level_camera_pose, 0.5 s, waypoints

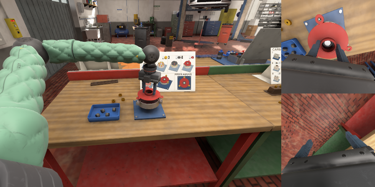R 786 281 141, 0 100 0, -86 0 51, 110. L 46 373 608, 0 100 0, 91 0 -42, 51. Head 31 32. Camera 504, 0 54 84, 100 1 0
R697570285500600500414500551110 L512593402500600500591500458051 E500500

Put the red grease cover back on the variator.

L511593402500600500591500459041
